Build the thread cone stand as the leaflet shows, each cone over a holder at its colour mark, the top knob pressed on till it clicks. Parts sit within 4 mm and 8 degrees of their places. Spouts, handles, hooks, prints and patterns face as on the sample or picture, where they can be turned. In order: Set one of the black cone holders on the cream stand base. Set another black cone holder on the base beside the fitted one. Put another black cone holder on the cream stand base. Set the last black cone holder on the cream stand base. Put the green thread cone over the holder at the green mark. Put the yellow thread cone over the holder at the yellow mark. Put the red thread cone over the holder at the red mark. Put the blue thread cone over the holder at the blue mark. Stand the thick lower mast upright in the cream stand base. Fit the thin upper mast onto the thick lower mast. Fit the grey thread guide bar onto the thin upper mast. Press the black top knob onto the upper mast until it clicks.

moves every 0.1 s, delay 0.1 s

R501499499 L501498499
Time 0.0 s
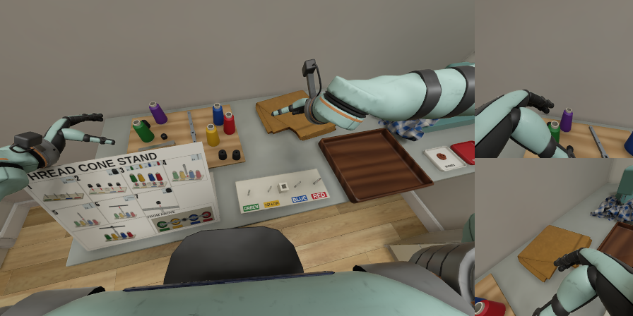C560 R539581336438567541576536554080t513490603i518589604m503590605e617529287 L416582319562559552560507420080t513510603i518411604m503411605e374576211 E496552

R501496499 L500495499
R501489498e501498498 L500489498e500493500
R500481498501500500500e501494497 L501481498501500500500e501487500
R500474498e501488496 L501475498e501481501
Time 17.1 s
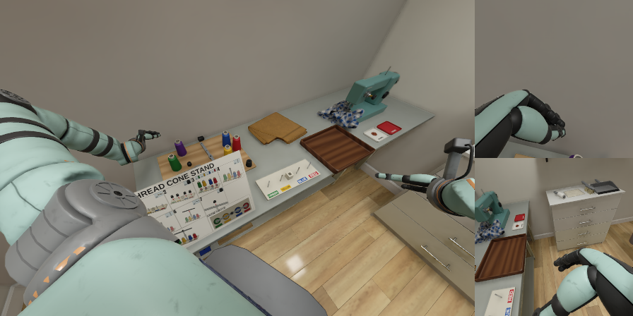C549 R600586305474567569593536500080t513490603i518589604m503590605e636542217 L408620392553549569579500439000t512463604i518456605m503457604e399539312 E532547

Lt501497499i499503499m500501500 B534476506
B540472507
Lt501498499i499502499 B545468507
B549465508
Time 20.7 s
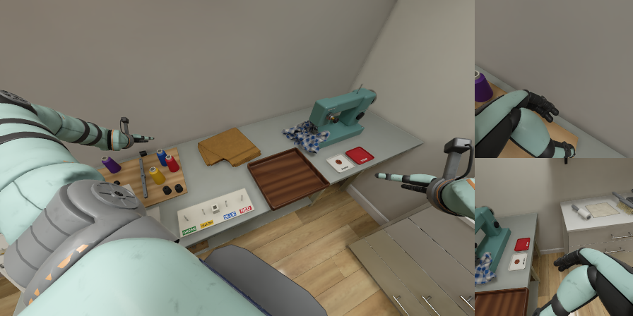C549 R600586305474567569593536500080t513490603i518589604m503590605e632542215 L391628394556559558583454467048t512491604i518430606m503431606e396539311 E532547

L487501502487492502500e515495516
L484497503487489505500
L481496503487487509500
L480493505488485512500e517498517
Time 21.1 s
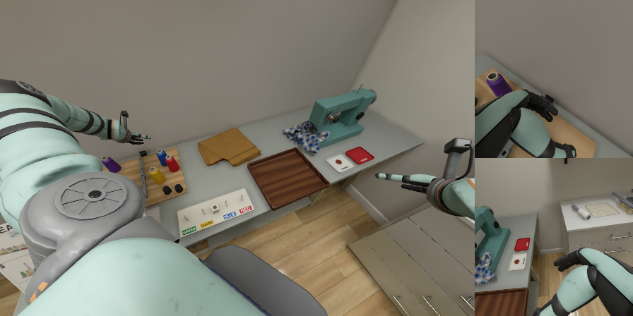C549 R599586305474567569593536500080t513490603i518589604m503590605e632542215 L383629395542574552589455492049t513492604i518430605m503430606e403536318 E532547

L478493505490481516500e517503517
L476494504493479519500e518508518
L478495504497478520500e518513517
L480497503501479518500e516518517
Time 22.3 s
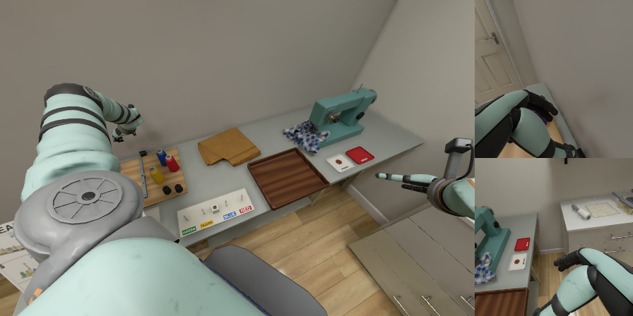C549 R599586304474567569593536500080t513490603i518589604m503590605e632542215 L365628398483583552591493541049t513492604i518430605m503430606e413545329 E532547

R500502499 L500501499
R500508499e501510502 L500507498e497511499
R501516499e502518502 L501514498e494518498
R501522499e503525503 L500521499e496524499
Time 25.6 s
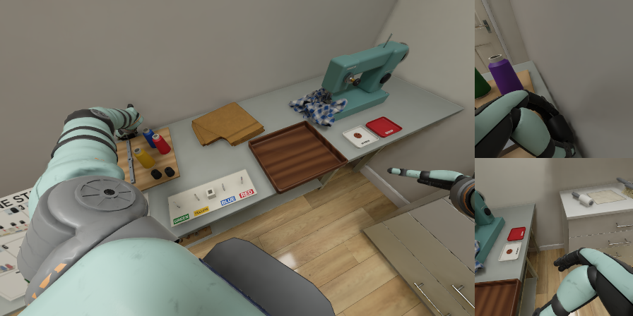C554 R593583294474567569593536500080t513490603i518589604m503590605e630542209 L355637395483584552591493541045t513489604i518432605m504431606e408561322 E532547

L501498498
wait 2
Lt500499500i500501500m500501499
Lt500495500i500505500m500506499
hold
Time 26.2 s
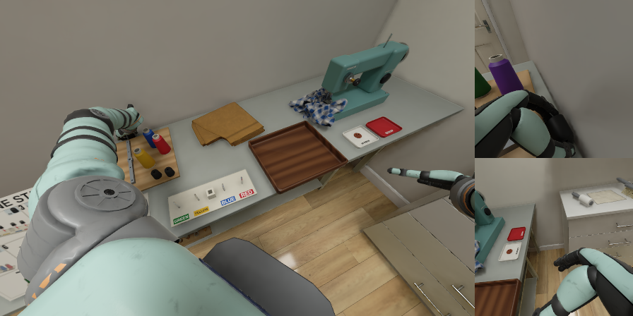C554 R593583294474567569593536500080t513490603i518589604m503590605e630542209 L355637395483584552591493541040t513487605i518434605m504434605e408561322 E532547

Lt500495500i500505500m500505500
Lt500496500i500505500m500504500
Lt500496500i500505500m500504500
Lt500496500i500505500m500505500
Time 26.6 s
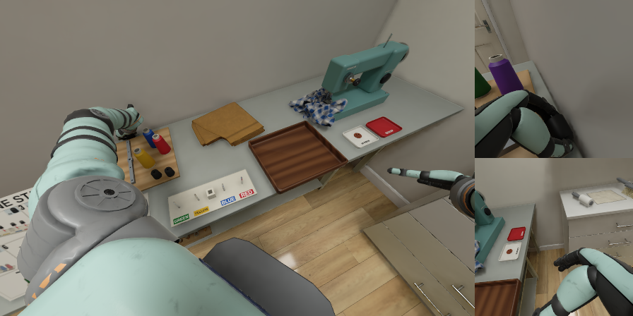C554 R593583294474567569593536500080t513490603i518589604m503590605e630542209 L355637395483584552591493541031t513483605i518439605m504439605e408561322 E532547

Lt500501500i500502500m500504500
Lt500496500i500502500m500501500
Lt501488497i500506498m500502499
Lt501480495i500510497m500503498
Lt501480495i499512497m500505498
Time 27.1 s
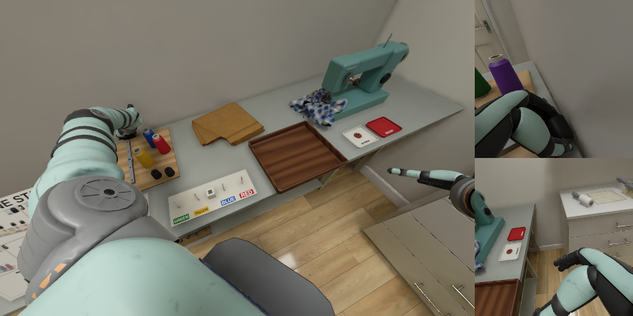C554 R593583294474567569593536500080t513490603i518589604m503590605e630542209 L355637395483584552591493541028t513482604i518441605m504440605e408561322 E532547

Li499513497m500507498
hold
Lt502482495
hold
L501495499
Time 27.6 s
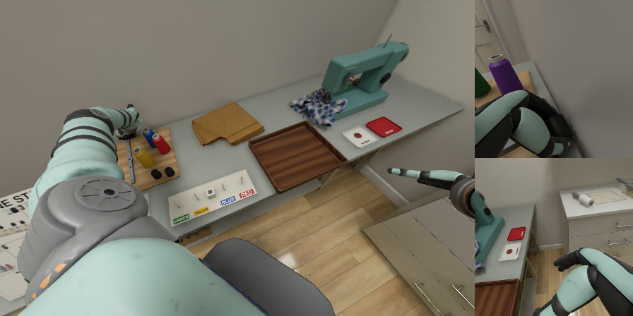C554 R593583294474567569593536500080t513490603i518589604m503590605e630542209 L355637395483584552591493541027t512481604i517441605m503441605e408561322 E532547

L501489499
L501483497
L501477495
L502474494
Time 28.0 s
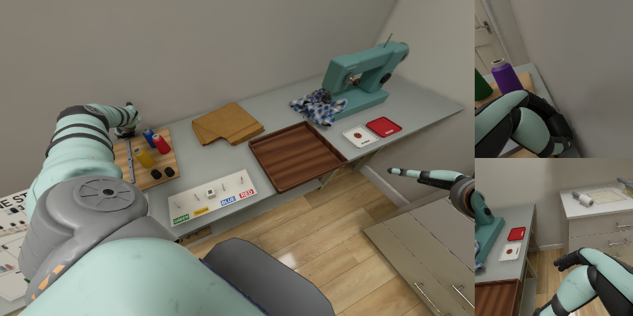C554 R593583294474567569593536500080t513490603i518589604m503590605e630542208 L356632394483584552591493541027t513481604i517441605m503441605e406554321 E532547

L503474491
L505476487
L507479483
L508485482
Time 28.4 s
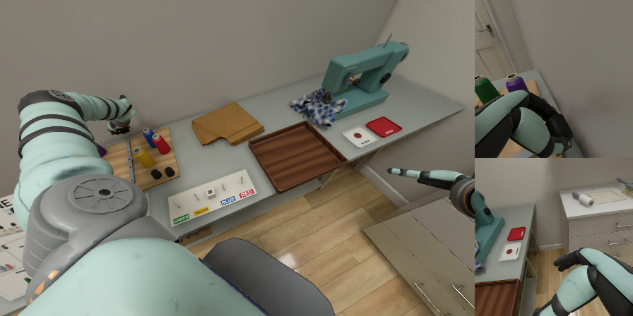C554 R593583294474567569593536500080t513490603i518589604m503590605e630542209 L358621389483584552591493541027t513481604i517441605m503441605e400542316 E532547

L507491482
L505496487
L502498494
hold
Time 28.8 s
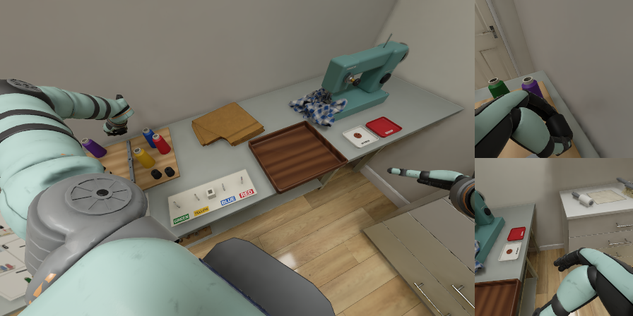C554 R593583294474567569593536500080t513490603i518589604m503590605e630542209 L360619384483584552591493541027t513481604i517441605m503441605e398538312 E532547

hold
hold
R500496498 L500495498
R500489498e498493499 L500488498501500500500e498495497
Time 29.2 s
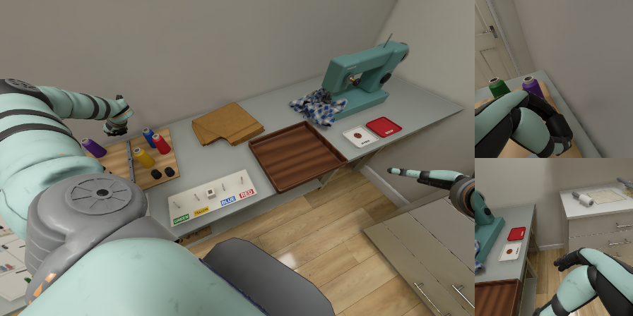C554 R593583294474567569593536500080t513490603i518589604m503590605e630542209 L360619384483584552591493541027t513481604i517441605m503441605e398537312 E532547

R500481498e497485498 L501481499e496489496
R500474497e496479497 L500475498e496484495
R500474497e496479497 L500474498e496484496
R500475499e496479498 L500475498e497484496
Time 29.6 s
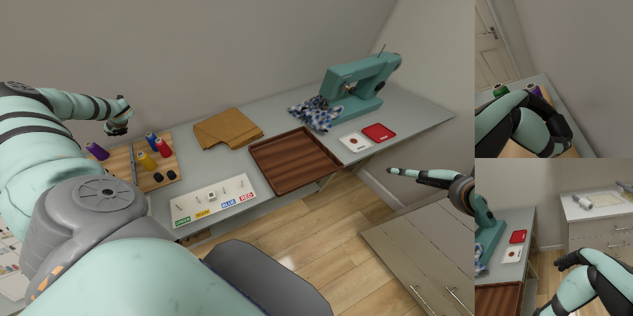C552 R594582297474567569593536500080t513490603i518589604m503590605e630541210 L362618387483583553591493541027t513481604i517441605m503441605e398538313 E532547

R501477500e496478498 L501476499e497484497
R501479499e496479498 L501478499e498485498
R501479499e497479498 L500477499e498484498
R501479499e497479498 L500478499e499485498
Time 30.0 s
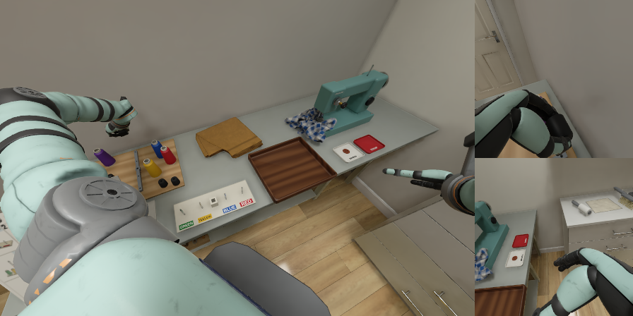C550 R597583302474567569593536500080t513490603i518589604m503590605e632543213 L365619392483583553591493541027t513481604i517441605m503441605e400543316 E532547

R501481498e497481499 L501480499e498487498
R501485498e497484499 L501483499e499489499
R501491499e497488501 L500489498e500493501
L500496498e500499501
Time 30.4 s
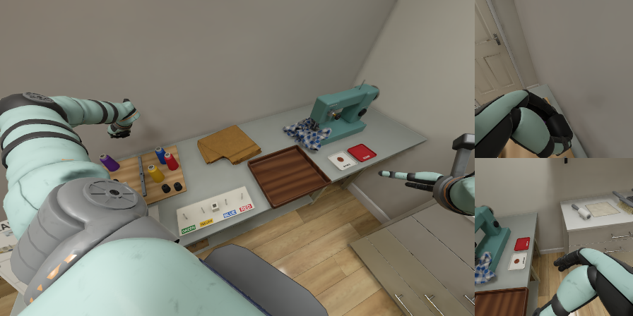C549 R599585304474567569593536500080t513490603i518589604m503590605e632544215 L367621395483583553591493541027t513481604i517441605m503441605e401546318 E532547

hold
hold
L501496499500500500500
R500498498
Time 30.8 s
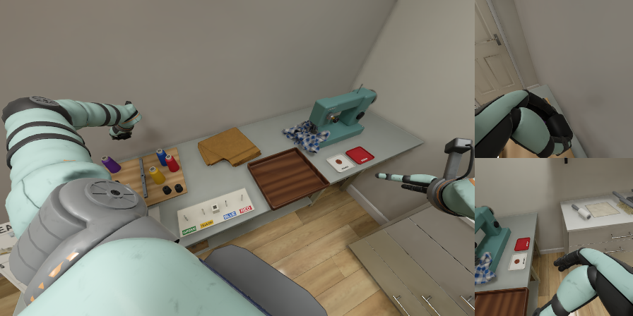C549 R600586304474567569593536500080t513490603i518589604m503590605e632545215 L367622395483583552591493541027t513481604i517441605m503441605e401547318 E532547

L505496497499499498500
L515494495497496494500
L528494494496492489500
L541498494495487484500
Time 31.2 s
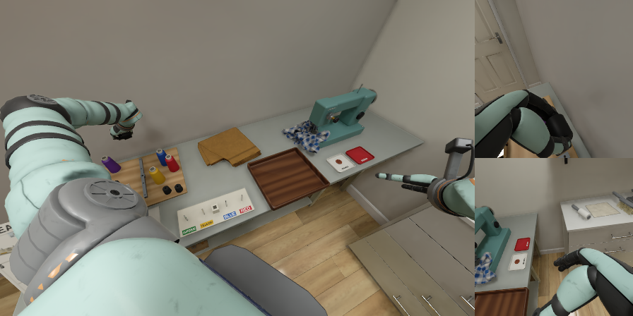C549 R599586304474567569593536500080t513490603i518589604m503590605e632545215 L372621394486586549589488545027t513481604i517441605m503441605e401545318 E532547

L549502493494483481500
L554507492494480481500
L557511492496477483500
L559514490498476487500
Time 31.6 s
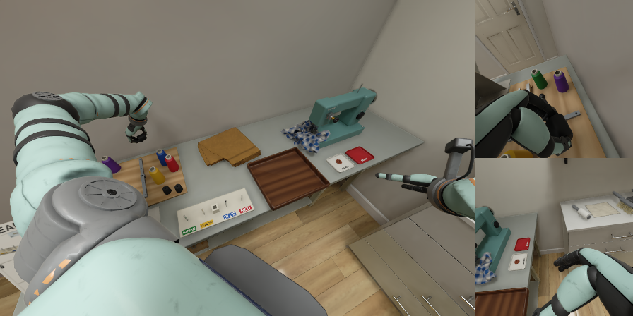C549 R599586304474567569593536500080t513490603i518589604m503590605e632545215 L396625391498592540564470571027t513481604i517441605m503441605e406548323 E532547

L559516487500477492500
L558517485502479498500
L558518482503482504500
L556520478503487510500
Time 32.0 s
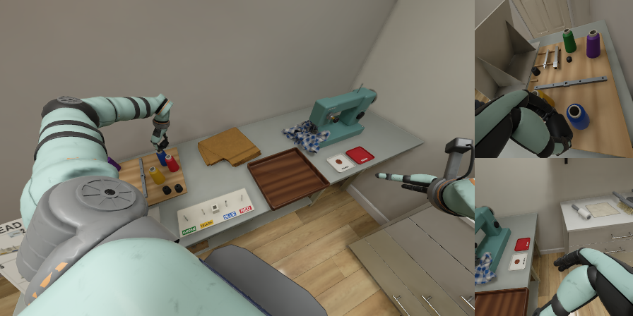C549 R599586304474567569593536500080t513490603i518589604m503590605e632545215 L422633385489591541538466586027t513481604i517441605m503441605e411554327 E532547

L553521474502492514500
L550522470502498518500
L546523465501504521500
L542525461499510522500
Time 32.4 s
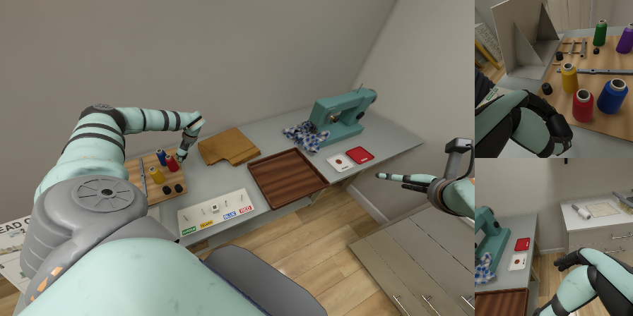C549 R599586304474567569593536500080t513490603i518589604m503590605e632545215 L443643372464583543543474586027t513481604i517441605m503441605e424563334 E532547

L535528461497515521500e551522514
L527532465496517520500e557520511
L518532475496516516500e553520505
L509528487496512511500e539520499
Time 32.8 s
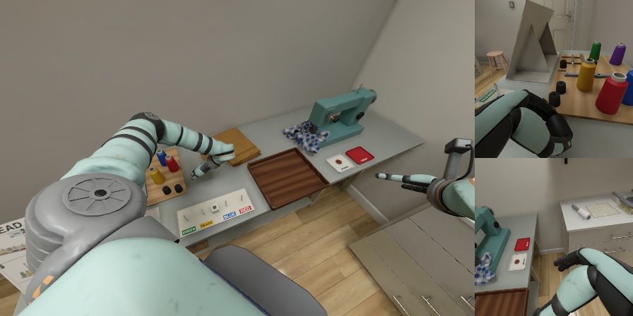C549 R599586304474567569593536500080t513490603i518589604m503590605e632545215 L454657358452572550567494574027t513481604i517441605m503441605e446573339 E532547

L503519495497507506500
L500509497t501483496m500507498
hold
hold
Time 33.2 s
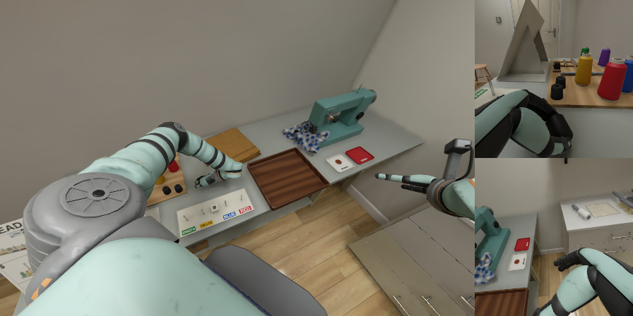C549 R599586304474567569593536500080t513490603i518589604m503590605e632545215 L455663357451571551572500570027t513481604i517441605m503441605e452577338 E532547

hold
hold
hold
hold
L498499500
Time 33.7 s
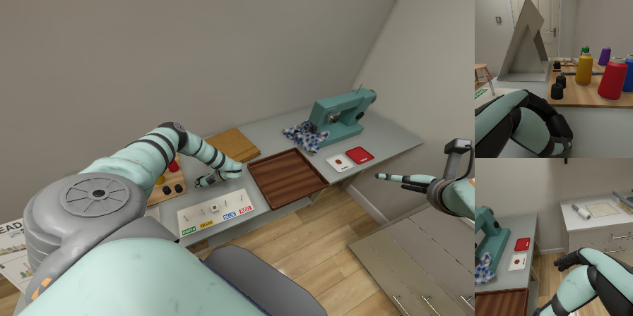C549 R599586304474567569593536500080t513490603i518589604m503590605e632545215 L455663357451571551572500570027t513481604i517442605m503441605e452577338 E532547

hold
hold
hold
L500501500
L500504500
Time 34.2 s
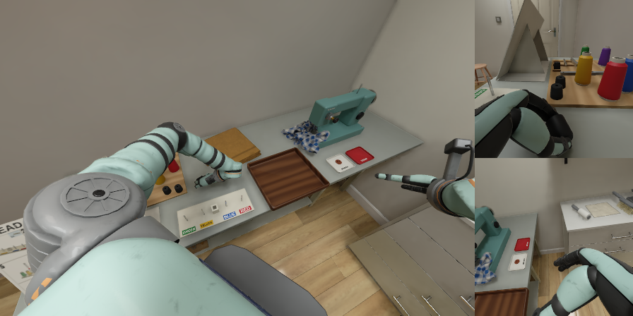C549 R599586304474567569593536500080t513490603i518589604m503590605e632545215 L455663357451571551572499570027t513481604i517442605m503441605e452578338 E532547

L500505499
L499505498
L499502499
hold
